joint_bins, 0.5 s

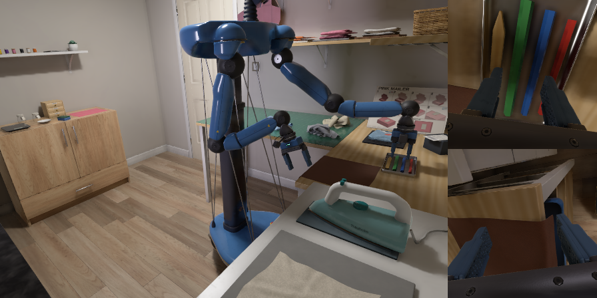R joints -32 -19 137 -13 -96 -62, 357 -102 866, 43 0 -90, -90 0 -43, 85. L joints 6 46 50 0 -96 -91, 684 277 855, 0 0 -100, 100 9 0, 51. Torso joints 644. Base. Camera 831 -1129 1380, -63 69 -36, 76 65 -6

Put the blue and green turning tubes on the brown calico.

128 128 127 128 129 128 231 128 128 128 128 129 128 139 127 128 128 128
